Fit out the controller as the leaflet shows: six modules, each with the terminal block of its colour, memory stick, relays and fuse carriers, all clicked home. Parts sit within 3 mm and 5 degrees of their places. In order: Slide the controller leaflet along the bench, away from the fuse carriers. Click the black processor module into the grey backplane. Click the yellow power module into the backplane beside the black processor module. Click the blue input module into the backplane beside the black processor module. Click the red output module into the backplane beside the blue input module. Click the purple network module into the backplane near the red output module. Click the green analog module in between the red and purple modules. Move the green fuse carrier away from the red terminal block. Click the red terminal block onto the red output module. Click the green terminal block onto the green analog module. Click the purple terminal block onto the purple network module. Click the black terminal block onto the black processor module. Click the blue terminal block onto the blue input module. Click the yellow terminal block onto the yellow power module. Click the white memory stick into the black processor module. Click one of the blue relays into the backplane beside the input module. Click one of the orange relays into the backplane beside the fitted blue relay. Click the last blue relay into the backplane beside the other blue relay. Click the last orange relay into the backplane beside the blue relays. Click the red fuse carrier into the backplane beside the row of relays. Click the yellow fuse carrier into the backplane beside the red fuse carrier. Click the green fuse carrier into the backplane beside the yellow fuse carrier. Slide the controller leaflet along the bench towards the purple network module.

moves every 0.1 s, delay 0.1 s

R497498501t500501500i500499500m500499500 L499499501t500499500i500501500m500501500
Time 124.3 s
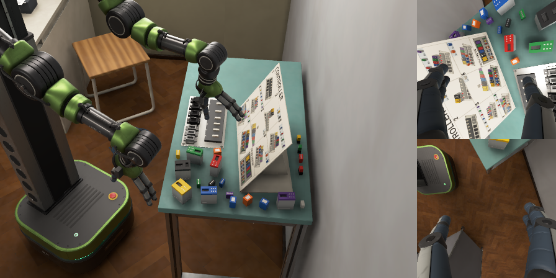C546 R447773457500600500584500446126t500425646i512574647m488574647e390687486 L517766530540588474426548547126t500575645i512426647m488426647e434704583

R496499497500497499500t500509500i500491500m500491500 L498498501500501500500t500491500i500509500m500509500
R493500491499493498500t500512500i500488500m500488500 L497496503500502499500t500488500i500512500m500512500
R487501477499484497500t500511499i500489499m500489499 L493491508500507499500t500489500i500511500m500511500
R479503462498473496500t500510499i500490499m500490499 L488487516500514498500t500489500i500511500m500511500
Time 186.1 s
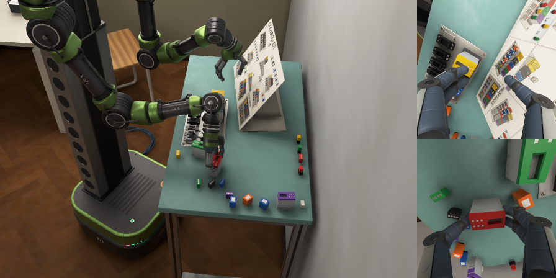C546 R512812516514599495531500595050t500468645i512535646m488534646e424771541 L528787614500600500593500536063t500541645i512460646m488460646e446779636

R499459518500484500500
R499453532500472500500
R499456544500461500500 L498499500
R498466551501455500500
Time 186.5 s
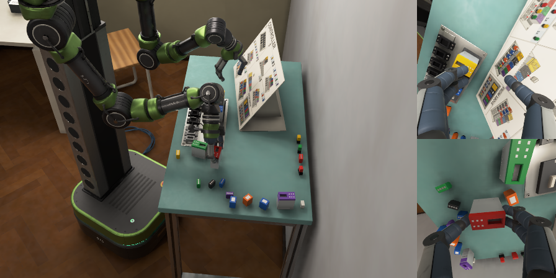C546 R512801521514599497518500598050t500468645i512535646m488534646e424771542 L528788614500600500593500536063t500541645i512460646m488460646e446779636

R498475554501451500500
R499481555501451500500
R499486555501450500500
R500490555501451500500
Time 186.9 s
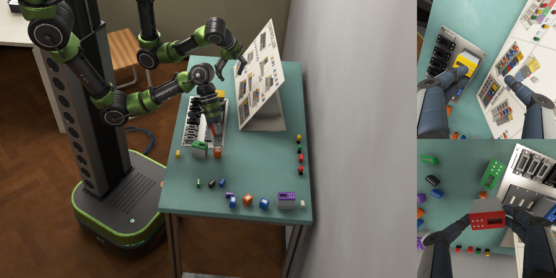C546 R512791538513599506466499594049t500468645i512535646m488534646e420773546 L528787614500600500593500536063t500541645i512460646m488460646e445779636

R500493555501451500500
R500496555501451500500
R499499555501450500500
R499501552501454500500
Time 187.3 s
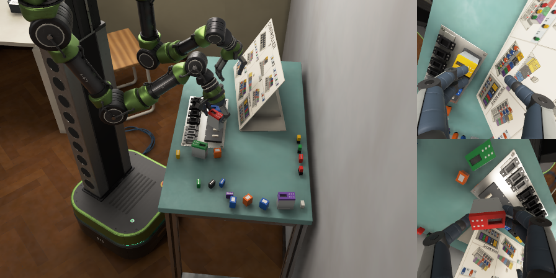C546 R512789556507599512421499562049t500468645i512535646m488534646e419773549 L528787614500600500593500536063t500541645i512460646m488460646e446779636

R499503546502459500500
R499504534502470500500
R499505521501481500500
R499503511501490500500
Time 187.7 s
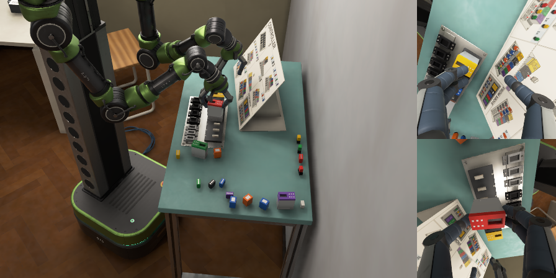C546 R512790572500599514402498518049t500468645i512535646m488534646e419773551 L528787614500600500593500536063t500541645i512460646m488460646e446779636

R499502504
hold
R499500500
hold
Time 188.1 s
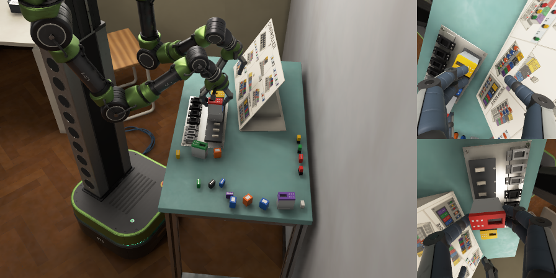C546 R512791575499599515400498509049t500468645i512535646m488534646e419773551 L528787614500600500593500536063t500541645i512460646m488460646e446779636

hold
R499502499500500499500
R500506499
R500513499
R499520499
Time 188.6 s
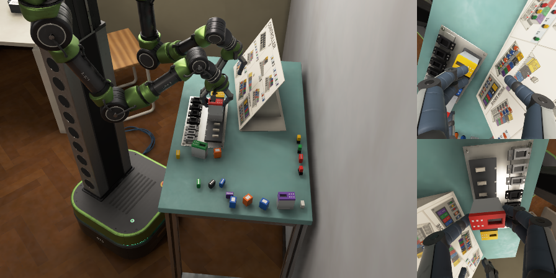C546 R513792575500599515400498509049t500468645i512535646m488534646e419773551 L528787614500600500593500536063t500541645i512460646m488460646e446779636

R499524499t500532488i500471491m500471491
R498526499
R499525500
R498524500
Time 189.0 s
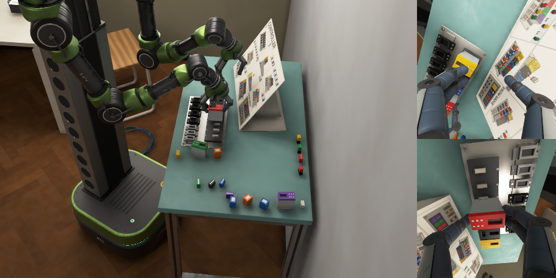C546 R513800575499599515400498509049t500468645i512534646m488534646e416774550 L528787614500600500593500536063t500541645i512460646m488460646e446779636

R499519500
R498516500
R499513500
R499513500
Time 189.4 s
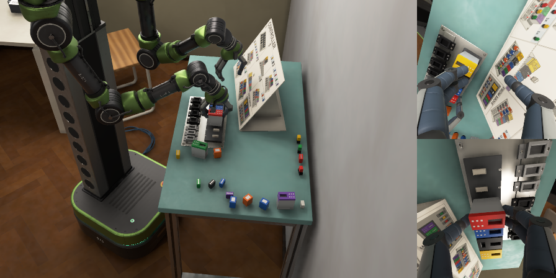C546 R513807575499599515400498509049t500468645i512534646m488534646e414775550 L528787614500600500593500536063t500541645i512460646m488460646e446779636

R499515500
R499516500
Rt500533487i500472493m500472493
hold
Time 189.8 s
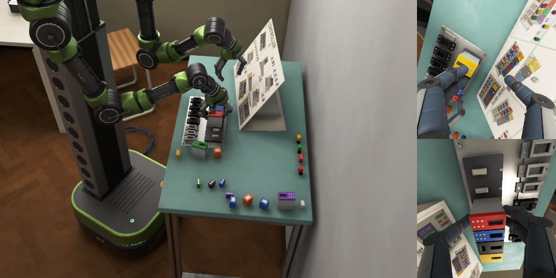C546 R513809575500599515400499509049t500469644i512535646m488535646e414775550 L527787614500600500593500536063t500541645i512460646m488460646e446779636

R498507500
R498503500
R498500500
R498497501
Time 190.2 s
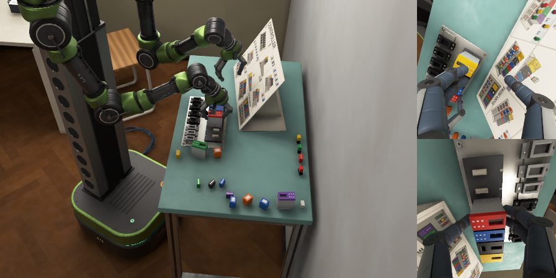C546 R513809574500599515400498509049t500469644i512535646m488535646e414775549 L528788614500600500593500536063t500541645i512460646m488460646e446779636

R498497501
hold
hold
R498499501t500525492i500478495m500478495
R499500501t500509498i500492499m500492499
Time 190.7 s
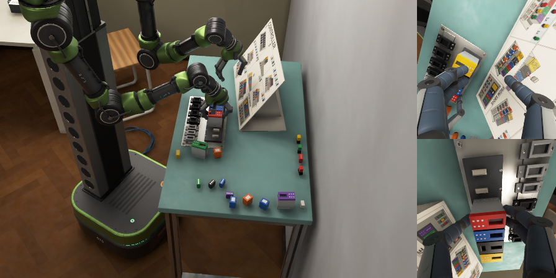C546 R513808574499599515400498509049t500469644i512535646m488535646e414775550 L528787614500600500593500536063t500541645i512460646m488460646e446779636

Rt500499500i500501500m500501500
R499499501t500498500i500502500m500502500
R499492500t500498500i500503500m500503500
R499483500t500497500i500504500m500504500
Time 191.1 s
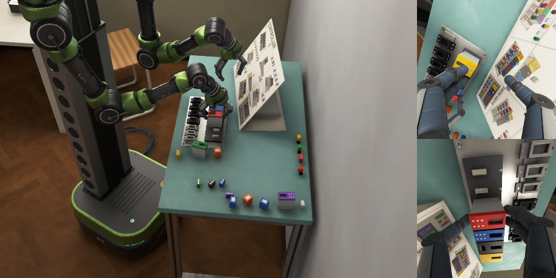C546 R513808575500599515400498509055t500466644i512538646m488537646e414775550 L528787614500600500593500536063t500541645i512460646m488460646e446779636

R496471497500501500500t500493500i500504500m500504500
R491463491499504500500t500494501i500501500m500501500
R478464476498510500500
R465471460497517500500
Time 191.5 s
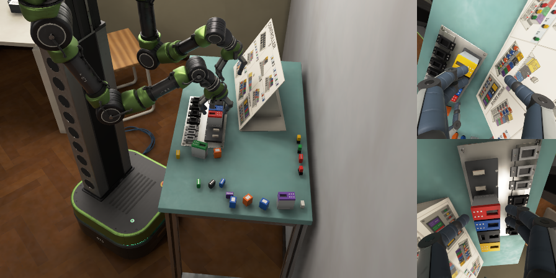C546 R512799573500599514401499511064t500460645i512541646m488540646e415774550 L528787614500600500593500536063t500541645i512460646m488460646e446779636

R452483446496523501500
R446492439496527501500
R444501436495529501500
R444506436495529502500
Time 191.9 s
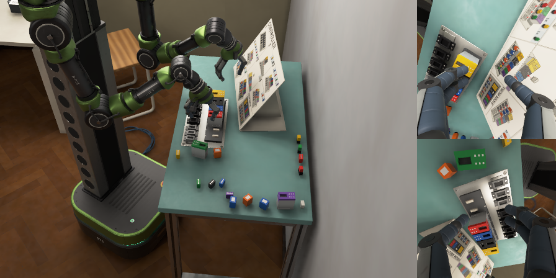C546 R497794557503599511407499536064t500459645i512540646m488540646e405777546 L528787614500600500593500536063t500541645i512460646m488460646e446779636

R444510436495529503500
R444513436495529503500
R444516436495529503500
R445518438496528503500
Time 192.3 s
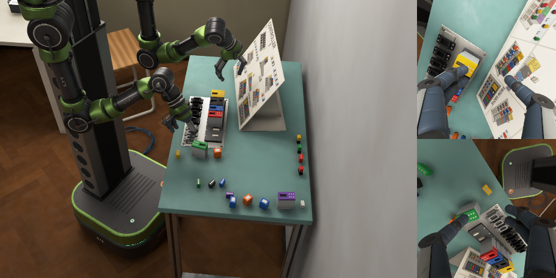C546 R479797536503600505423499564064t500459645i512540646m488540646e388779543 L528787614500600500593500536063t500541645i512460646m488460646e446779636

R451519445496524503500
R460518455497520503500
R473515470497514503500
R484510482
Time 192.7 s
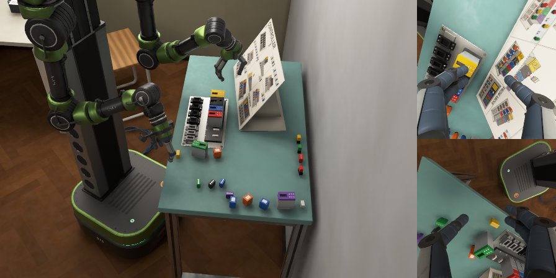C546 R464803518501600501443500582064t500459645i512540646m488540646e375779545 L528787614500600500593500536063t500541645i512460646m488460646e446779636

R492506492499504501500
hold
hold
hold
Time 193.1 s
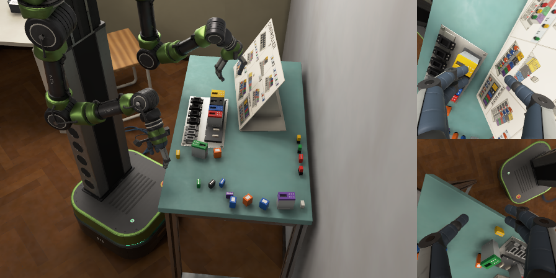C546 R461805515500600501447500585064t500459645i512540646m488540646e372778546 L528787614500600500593500536063t500541645i512460646m488460646e446779636

hold
hold
hold
hold
R500499501
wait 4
R499497500 L499496500
R499492500e499492500 L499491500e500492500
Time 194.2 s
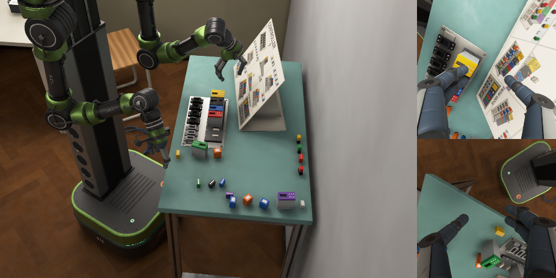C546 R461805515500600500447500585064t500459645i512540646m488540646e372778546 L528787614500600500593500536063t500541645i512460646m488460646e446779636

R499484501e499484500 L499484500e499484500
R499477501e499476500 L499477501e498476501
R499471501e500473500 L499471501e500473500
R499466500e502472500 L499465501e503472499
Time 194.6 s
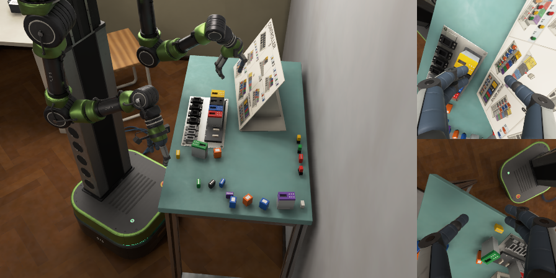C546 R461801515500600500447500585064t500459645i512540646m488540646e372774546 L528783614500600500593500536063t500541645i512460646m488460646e446775636

R499465500e502472500 L499465500e504471498
R499467500e501472500 L499468500e502472499
R499470500e500472500 L499471500e501472500
R499471500e500472500 L499471501e500472500
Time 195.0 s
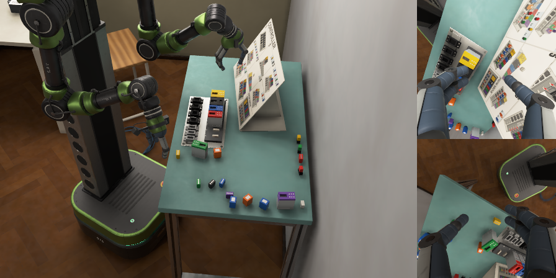C546 R461790515500600500447500585064t500459645i512540646m488540646e373765546 L528772614500600500593500536063t500541645i512460646m488460646e447766636

R499472501e499472500 L499472501e499472500
R499472501e499472500 L499472501e499472500
R499472501e500472500 L499472500e499472500
R499472500e500472500 L499472500e499472500
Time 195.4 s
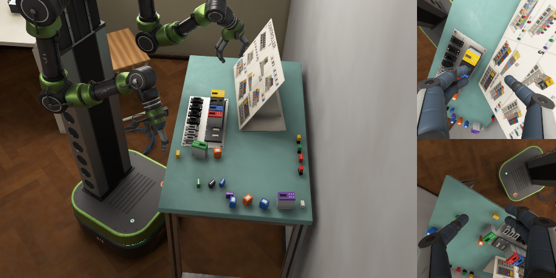C546 R461781515500600500447500585064t500459645i512540646m488540646e373756546 L528763614500600500593500536063t500541645i512460646m488460646e447757636

R499471500e500472500 L499471500e500472500
R499472500e500472500 L499472500e499472500
R499472500e500472500 L499472500e499472500
R499472500e500472500 L499472501e499472500
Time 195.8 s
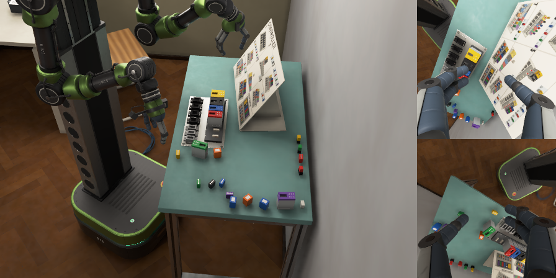C546 R461771515500600500447500585064t500459645i512540646m488540646e373747546 L528754614500600500593500536063t500541645i512460646m488460646e447748636

R499472501e500472500 L499471501e500472500
R499473501e499472500 L499472501e499472500
R499476501e498472500 L499476500e497472501
R499482500e497476500 L499482500e496476502
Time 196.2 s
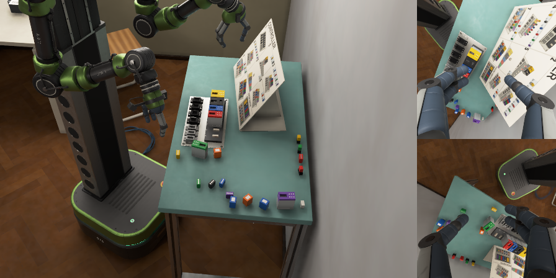C546 R461762515500600500447500585064t500459645i512540646m488540646e373737546 L528745614500600500593500536063t500541645i512460646m488460646e447738636

R499489500 L498489500
hold
hold
hold
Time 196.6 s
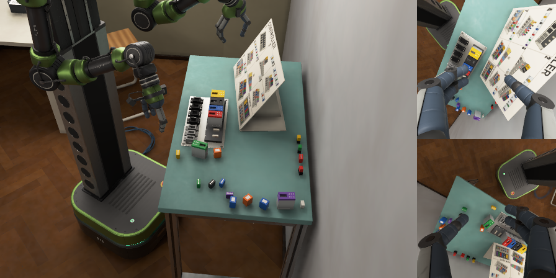C546 R461758515500600500447500585064t500459645i512540646m488540646e372731546 L528741614500600500593500536063t500541645i512460646m488460646e446732636

hold
B505502494
L499499501 B516505482
B530510467
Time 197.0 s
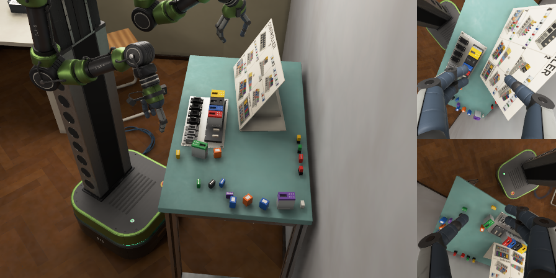C546 R461758515500600500448500585064t500459645i512540646m488540646e373731546 L528740613500600500593500536063t500541645i512460646m488460646e446732636

B542513454
B550515445
B555516440
B555516440
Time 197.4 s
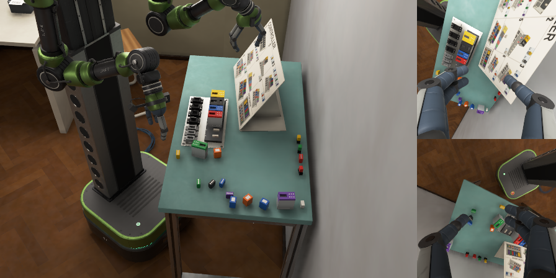C546 R465758504500600500458500591064t500459645i512540646m488540646e382731545 L544740594500600500597500524063t500541645i512460646m488460646e466732625

B551515443
B543513451
B532510463
B519506479
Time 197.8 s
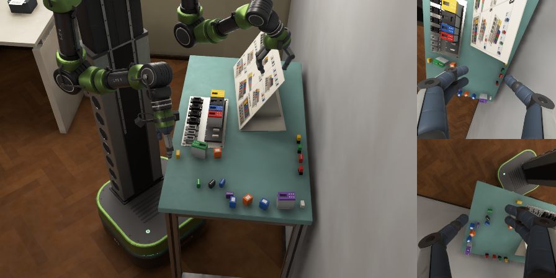C546 R472758487500600501473499596064t500459645i512540646m488540646e394731542 L563741563499600500600501509063t500541645i512460646m488460646e489732608

hold
hold
hold
hold
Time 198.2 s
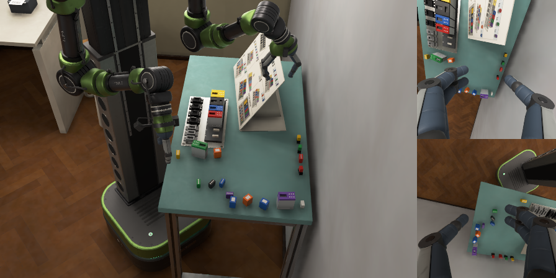C546 R471758483500600500477500597064t500459645i512540646m488540646e396731541 L565740556500600500600500505063t500541645i512460646m488460646e494732603

hold
hold
hold
hold
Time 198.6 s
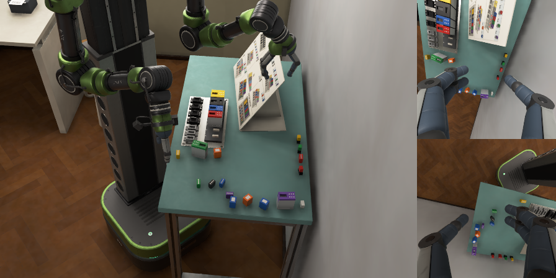C546 R471758484500600500477500597064t500459645i512540646m488540646e396731541 L565740556500600500600500505063t500541645i512460646m488460646e494732603

hold
hold
hold
hold
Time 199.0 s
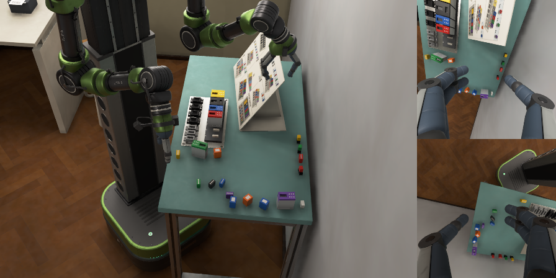C546 R471758483500600500477500597064t500459645i512540646m488540646e396731541 L565740556500600500600500505063t500541645i512460646m488460646e494732603

hold
L500500499t500507500i500493500m500493500
L499500496
L500505487499500500500i500494500m500494500
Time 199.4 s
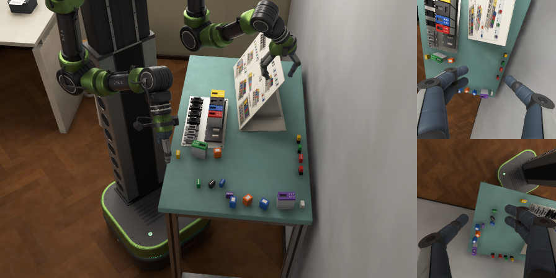C546 R471758483500600500477500597064t500459645i512540646m488540646e396731541 L565740556500600500600500505066t500542645i512459647m488459646e494732603

L501512476
L503523459497501500500
L504533446497501500500
L505540437496501499500
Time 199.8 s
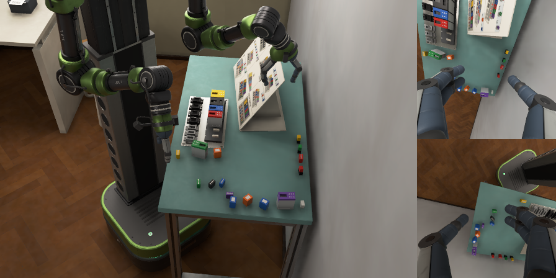C546 R471758484500600500477500597064t500459645i512540646m488540646e396731541 L566744549500600499600500505077t500548645i512454647m488454646e496732601

L505544433496501499500
L505546433495501499500
L505547433495502500500
L505548434495501500500
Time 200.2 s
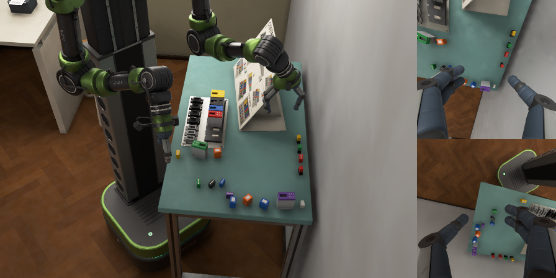C546 R471758483500600500477500597064t500459645i512540646m488540646e396731541 L568758528500600496600500504077t500548645i512453647m488453646e501732594

L505548435495501500500
L505549435495501499500
L505550436495501499500
L505551437495501499500
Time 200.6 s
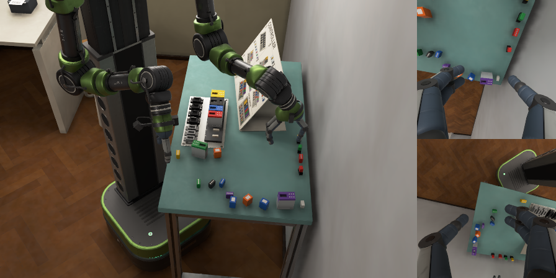C546 R471758483500600500477500597064t500459645i512540646m488540646e396731541 L570774506500600492600500502077t500548645i512453647m488453646e507730583

L505551440495501500500
L505549447
L504544456496501500500
L502534471
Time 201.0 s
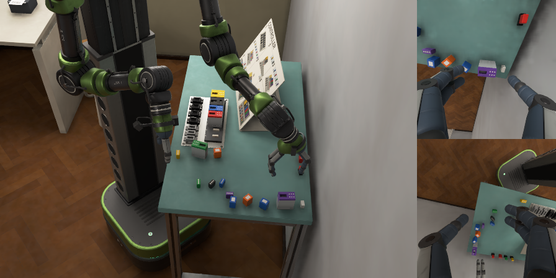C546 R471758483500600500477500597064t500459645i512540646m488540646e396731541 L571791486500599488600500501077t500548645i512453647m488453646e513724568

L500522484
L500512494
L500505498
L500502500
